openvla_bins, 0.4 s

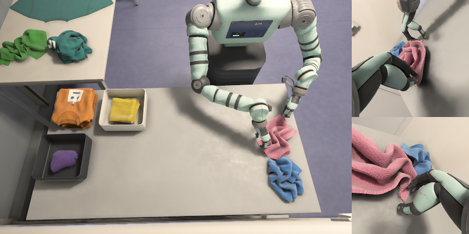R 413 117 1054, 4 45 89, 37 82 -43, 37, tips 13 15 104, 18 64 105, 3 64 105. L 548 -18 1084, -3 57 82, 35 -77 54, 0, tips 15 -37 102, 18 -49 105, 3 -46 103. Base. Camera 1797, -3 -42 -91

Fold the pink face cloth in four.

129 131 133 128 128 128 116 128 129 128 128 127 128 128 128 128 128 128 128 128 128 128 0 128 128 128 128 128 128 128 128 128 128 128 128
